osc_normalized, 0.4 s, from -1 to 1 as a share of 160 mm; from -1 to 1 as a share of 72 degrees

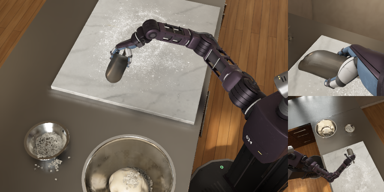R 376 -591 111, 36 27 -89, 62 -79 1, 59, tips 12 3 104, 17 77 105, 3 72 105, -11 69 102, -23 72 92. Camera 816 290 1229, -32 -49 -81, -86 50 4

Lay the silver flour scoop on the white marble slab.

[-0.087, -0.094, -0.360, 0.082, -0.011, -0.036, -0.09, 0.000, 0.000, 0.000, 0.000, 0.000, 0.000, 0.000, 0.000, 0.000, 0.000, 0.000, 0.000, 0.000, 0.000, 0.000]
